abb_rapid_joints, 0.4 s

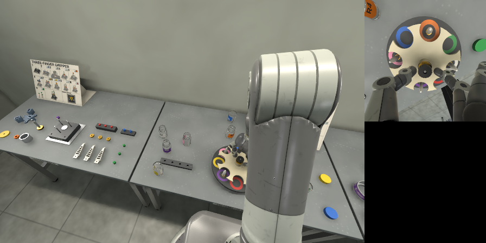R joints -29 25 -33 127 12 40 98, 473 -11 127, -2 -2 -100, -62 -78 3, 42, tips 0 -34 176, 30 124 158, 0 32 179, -30 124 157. Torso joints 747. Base. Camera 16 176 855, 64 17 -75, 25 -97 0
MoveAbsJ [-29.3,25.1,-33.5,127.1,11.7,40.0,97.8], vmax, fine, tool0;
g_MoveTo 42.2;
Set_thumb [0.0,-33.7,176.0];
Set_index [30.3,123.9,157.8];
Set_middle [0.0,31.8,178.7];
Set_ring [-30.3,124.3,157.4];
Set_torso [747.3];
Set_base [0.0,0.0,0.0];

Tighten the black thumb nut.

MoveAbsJ [-18.4,22.2,-20.8,128.1,2.6,36.0,57.3], vmax, fine, tool0;
g_MoveTo 42.4;
Set_thumb [0.0,-34.0,175.9];
Set_index [30.3,125.2,157.0];
Set_middle [0.0,32.5,178.6];
Set_ring [-30.3,125.2,156.6];
